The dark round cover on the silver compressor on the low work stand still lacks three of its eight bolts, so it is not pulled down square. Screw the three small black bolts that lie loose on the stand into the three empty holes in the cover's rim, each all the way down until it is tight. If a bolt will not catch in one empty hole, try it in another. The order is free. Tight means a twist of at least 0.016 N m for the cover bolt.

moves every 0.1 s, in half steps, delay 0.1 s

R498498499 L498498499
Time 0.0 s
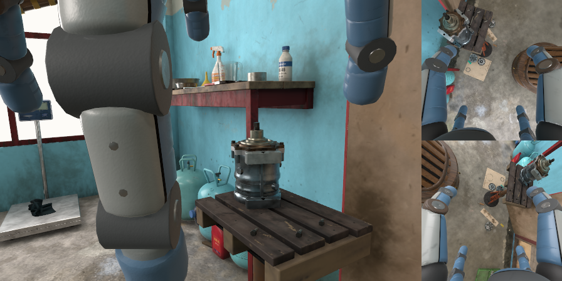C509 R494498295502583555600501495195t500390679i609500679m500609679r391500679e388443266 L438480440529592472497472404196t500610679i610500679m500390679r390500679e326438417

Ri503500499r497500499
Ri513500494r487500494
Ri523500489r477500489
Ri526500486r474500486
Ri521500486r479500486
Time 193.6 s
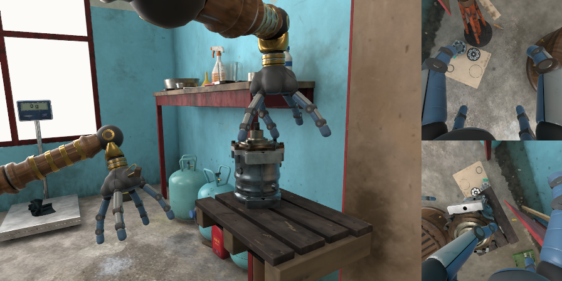C509 R541525435503600504570501429116t500504676i641500660m500640660r360500661e484462344 L438592441529591472497472404196t500610679i610500679m500390679r390500679e326552416

R497506497502576504500
R496504499502540501500
hold
R497504497
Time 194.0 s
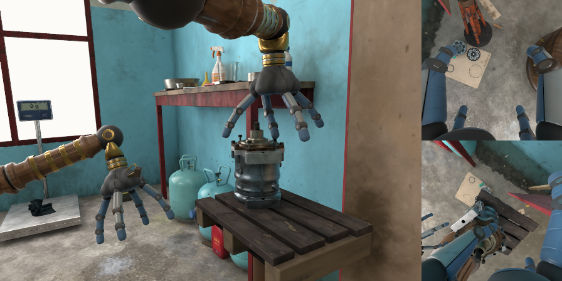C509 R541525435503600504524503403116t500505676i641500660m500640660r360500661e484463344 L438592441529591472497472404196t500610679i610500679m500390679r390500679e326552416

hold
R497502497
R497498497
R497488497500498500500
R497472497500492500500
R495456496500482500500
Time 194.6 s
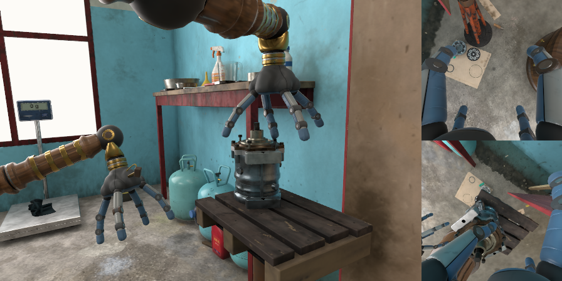C509 R541525435503600504526503403120t500501678i641500660m500640660r360500661e484462344 L438592441529591472497472404196t500610679i610500679m500390679r390500679e326552416

R494450498498470499500
R491452498498454499500
R490458499498438499500
R488468498498426496500
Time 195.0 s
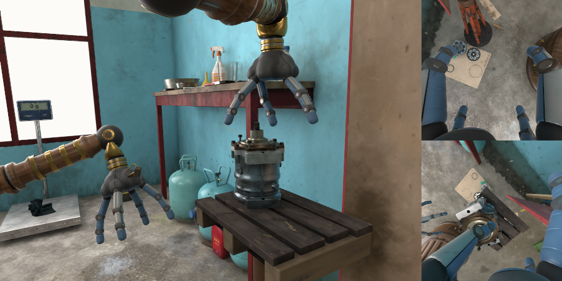C509 R540515436503600504548502412120t500500678i641500660m500640660r360500661e485458344 L438592441529591472497472404196t500610679i610500679m500390679r390500679e326552416

R487482500498416496500e504482501
R486494498497412497500
R484494500497410497500
R482494500497410497500
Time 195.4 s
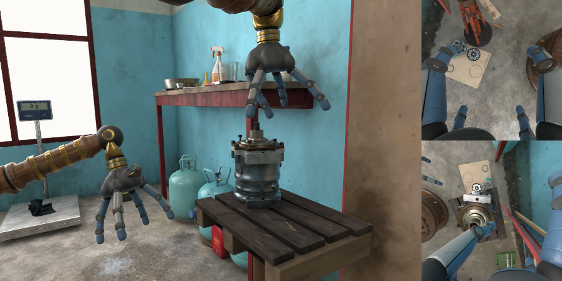C509 R538511436503600503590498456121t500500678i641500660m500640660r360500661e487456342 L438592441529591472497472404196t500610679i610500679m500390679r390500679e326552416

R483494501497412497500
R484496500498414499500
R484496500498412499500e502490501
R484494500497412497500
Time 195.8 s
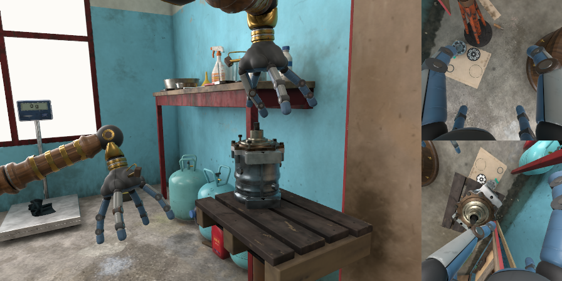C509 R534510437503600504597496523121t500500678i641500660m500640660r360500661e487456341 L438592441529591472497472404196t500610679i610500679m500390679r390500679e326552416

R484492500497410497500
R483496501497410497500
R484498500497412497500
R484498500498412499500e500492500
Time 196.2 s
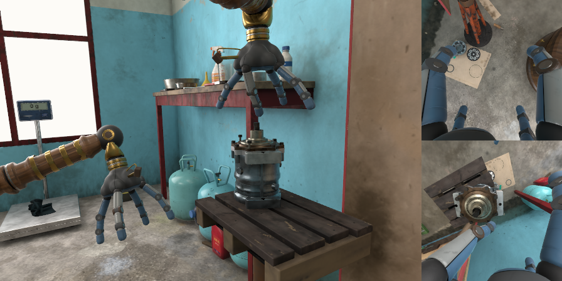C509 R531509438503600503560496580121t500500678i641500660m500640660r360500661e488455340 L438592441529591472497472404196t500610679i610500679m500390679r390500679e326552416

R483498501498412499500
R484498500498412496500
R482500500498412496500
R484502500497410497500
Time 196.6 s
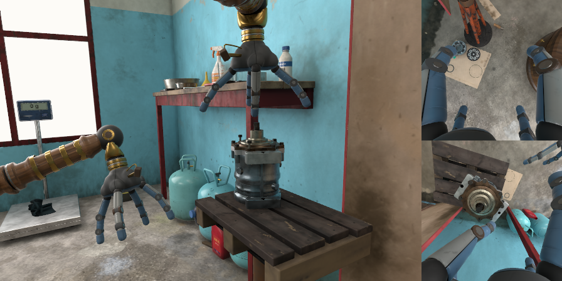C509 R527509438503600503496497600121t500500678i641500660m500640660r360500661e489454339 L438592441529591472497472404196t500610679i610500679m500390679r390500679e326552416

R484502500497410497500e499490504
R484502500498412499500
R484500500498414499500
R483500501498412499500
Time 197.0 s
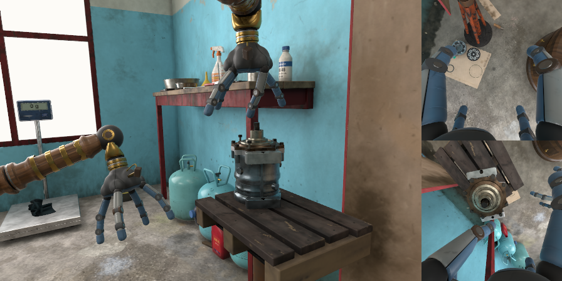C509 R524510439502600503433499574121t500500678i641500660m500640660r360500661e489453338 L438592441529591472497472404196t500610679i610500679m500390679r390500679e326552416

R483500501500412497500
R486502501500412497500e500494500
R487504500498410496500
R486504498497414497500
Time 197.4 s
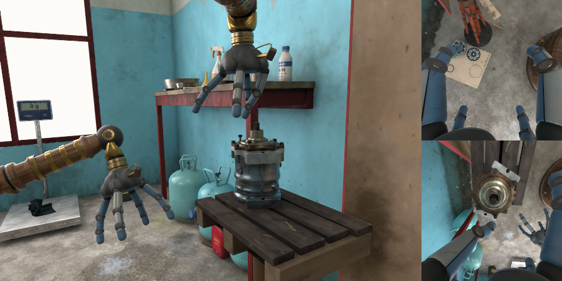C509 R521511440502600503401501516121t500500678i641500660m500640660r360500661e490453338 L438592441529591472497472404196t500610679i610500679m500390679r390500679e326552416

R487512500498422499500
R490514499498434499500
R493516499500450497500
R496514499501466498500e500502500
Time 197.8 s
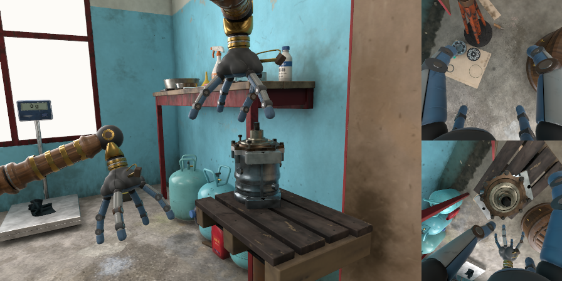C509 R518513440502600502410503457121t500500678i641500660m500640660r360500661e489454338 L438592441529591472497472404196t500610679i610500679m500390679r390500679e326552416

R497512497500480500500
R500506497500490500500
hold
hold
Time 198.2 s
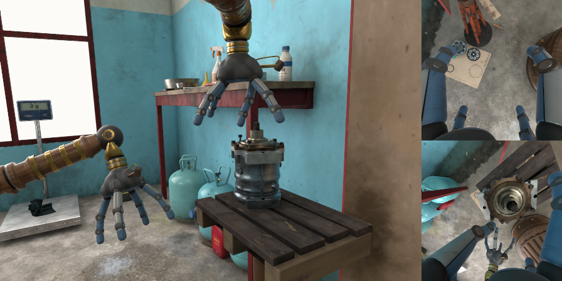C509 R518516440502600503419503441121t500500678i641500660m500640660r360500661e490454337 L438592441529591472497472404196t500610679i610500679m500390679r390500679e326552416

hold
R497508497
R495518496
R497520497
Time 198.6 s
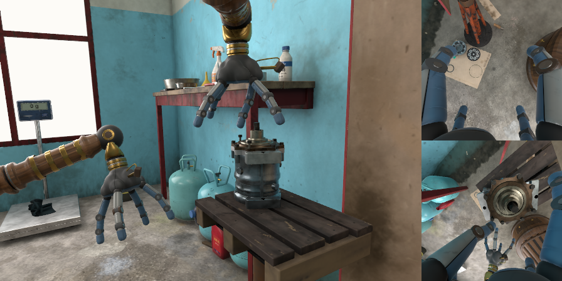C509 R518518440502600503419503441121t500500678i641500660m500640660r360500661e490455337 L438592441529591472497472404196t500610679i610500679m500390679r390500679e326552416

R500514497
R500512497
R498512496500506500500
R497506497502540501500
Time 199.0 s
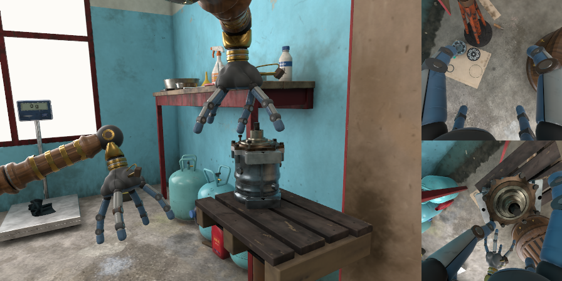C509 R518522440502600503419503441121t500500678i641500660m500640660r360500661e490457337 L438592441529591472497472404196t500610679i610500679m500390679r390500679e326552416

R497502497502578501500
R500502497500594503500
R500502497502596504500
R498502496502596504500
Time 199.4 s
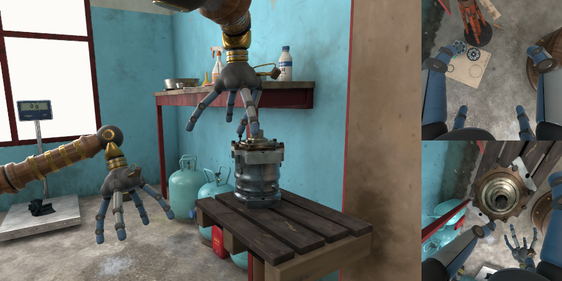C509 R518522440502600503400502494120t500501678i641500660m500640660r360500661e489459338 L438592441529591472497472404196t500610679i610500679m500390679r390500679e326552416

R498502496502596501500
R498502499502596501500
R498502499502596504500e494506508
R498502496502598504500
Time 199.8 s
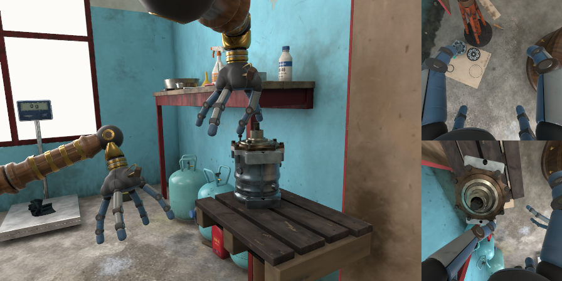C509 R517522440502600503422500562120t500501678i641500660m500640660r360500661e488463338 L438592441529591472497472404196t500610679i610500679m500390679r390500679e326552416

R498502496500598503500
R498502496502596504500
R498502499503594503500
R498502499502596501500e493508505
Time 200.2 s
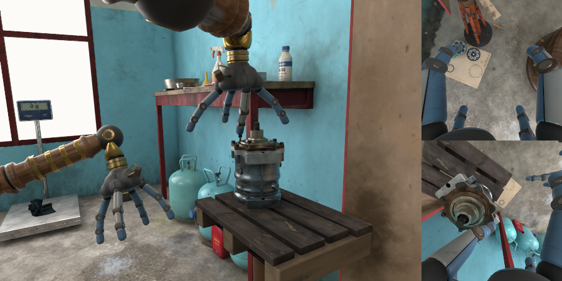C509 R518522440502600503484498599119t500501678i641500660m500640660r360500661e487465339 L438592441529591472497472404196t500610679i610500679m500390679r390500679e326552416

R498502499500596503500
R500502497502596504500
R498502496503596503500
R497502497502596501500e493512505
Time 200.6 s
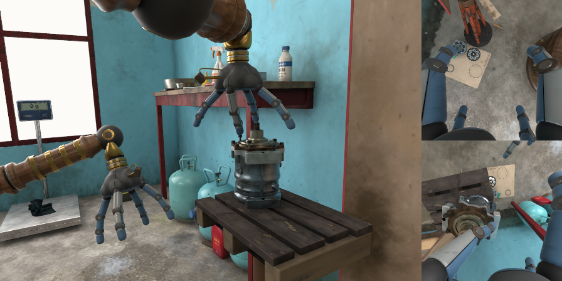C509 R518522440502600503554497584119t500501678i641500660m500640660r360500661e486467340 L438592441529591472497472404196t500610679i610500679m500390679r390500679e326552416

R498502499500596503500
R500500497502596504500
R498500496503596503500
R498500496503596503500e493514505
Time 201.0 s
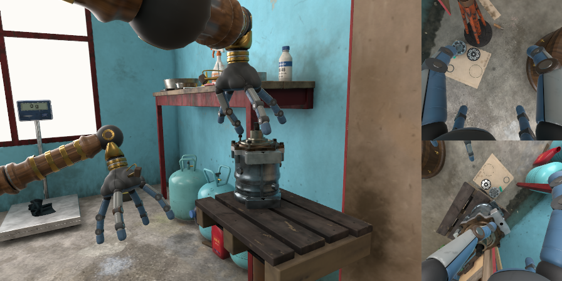C509 R518522440501600502597498526118t500502677i641500660m500640660r360500661e485470340 L438592441529591472497472404196t500610679i610500679m500390679r390500679e326552416

R497502497502596501500
R498500499502596501500
R498500499503594503500e492510509
R500502497503594503500
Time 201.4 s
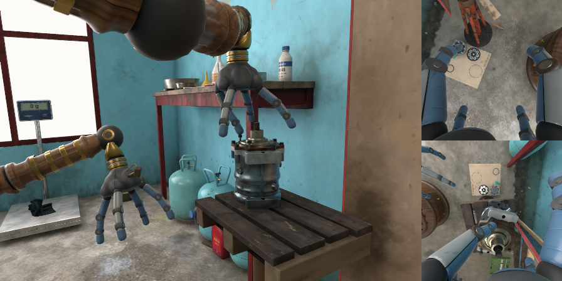C509 R517522440502600503589500454119t500502677i641500660m500640660r360500661e483473341 L438592441529591472497472404196t500610679i610500679m500390679r390500679e326552416

R498502496502596504500
R497502497500570503500
R498500499500530500500
hold
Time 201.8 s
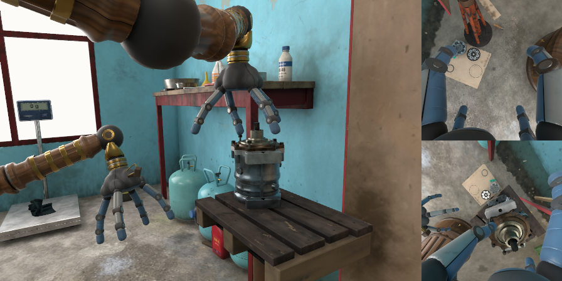C509 R517522440501600503549502413118t500502677i641500660m500640660r360500661e481476343 L438592441529591472497472404196t500610679i610500679m500390679r390500679e326552416

hold
R500494497
R500488497500492500500e506484500
R498488499500458497500e523458488
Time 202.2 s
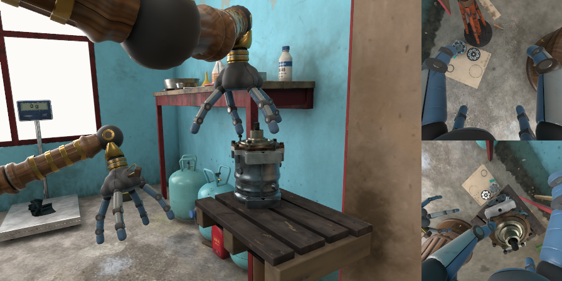C509 R518522440502600503548502412120t500501678i641500660m500640660r360500661e481476343 L438592441529591472497472404196t500610679i610500679m500390679r390500679e326552416

R498492499500420497500e534434479
R498494496498404499500e532422477
R501496496498402499500e523430485
R501496496500404500500e512456495
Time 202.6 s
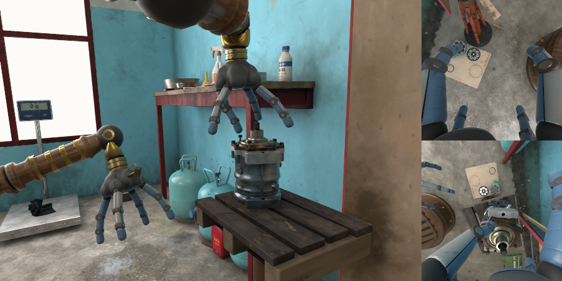C509 R517521440503600502589499454121t500500678i641500660m500640660r360500661e487464339 L438592441529591472497472404196t500610679i610500679m500390679r390500679e326552416

R501496496500404500500
R500498497498404499500
R498498499498406499500e498488506
R498496499498406499500
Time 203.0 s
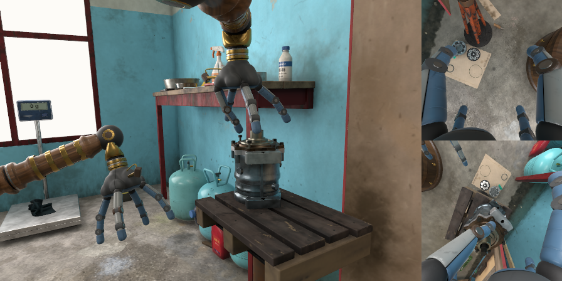C509 R517521440502600503596498526121t500500678i641500660m500640660r360500661e489458337 L438592441529591472497472404196t500610679i610500679m500390679r390500679e326552416

R500496497500404497500
R497498497500404497500
R500498497497406497500e495492506
R500498497497406497500
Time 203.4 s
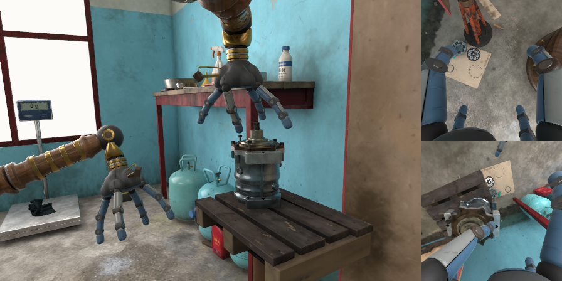C509 R517521440502600503554497584121t500500678i641500660m500640660r360500661e490457337 L438592441529591472497472404196t500610679i610500679m500390679r390500679e326552416

R498498499498406496500
R498498499500406497500e499494504
R500498497498404499500
R500496497498404496500
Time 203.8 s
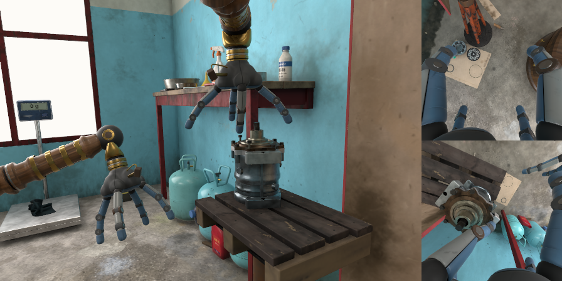C509 R517521440502600503493498600121t500500678i641500660m500640660r360500661e490455337 L438592441529591472497472404196t500610679i610500679m500390679r390500679e326552416

R497498497498406496500e498494506
R500498497500406497500
R500498497500406497500
R500500497497406497500e495494506
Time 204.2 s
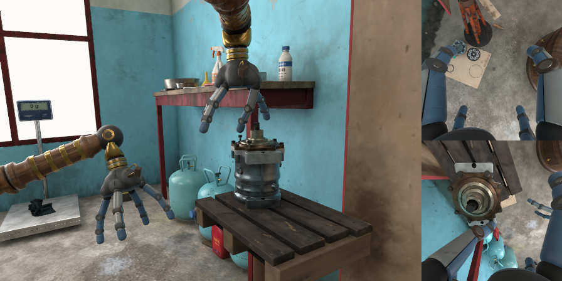C509 R518520440502600503422500562121t500500678i641500660m500640660r360500661e490453337 L438592441529591472497472404196t500610679i610500679m500390679r390500679e326551416

R498498499497406497500
R498496499500404497500
R498498496500404497500e501494498
R500498497500408497500
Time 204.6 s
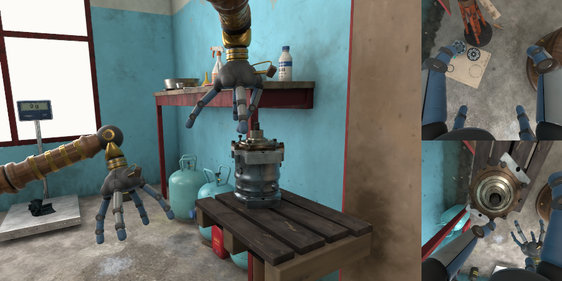C509 R517521440502600503400502494121t500500678i641500660m500640660r360500661e490453337 L438592441529591472497472404196t500610679i610500679m500390679r390500679e326551416

R501496498500410497500
R500504497498434499500
R500512497498472499500
R498512499500520500500
